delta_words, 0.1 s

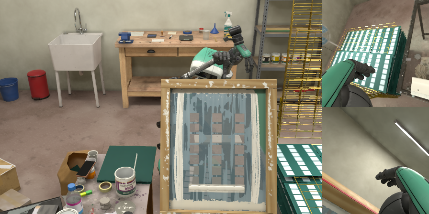R 306 561 1561, -7 39 -92, -2 -92 -39, 96, tips 15 -14 122, 21 107 124, 4 107 125, -13 108 121, -28 106 101. L 471 698 1958, -11 99 12, -66 -16 73, 96, tips 15 12 123, 21 -106 124, 4 -106 125, -13 -107 122, -28 -104 102. Camera 1178, -1 44 90, 100 2 0

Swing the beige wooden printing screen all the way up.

done
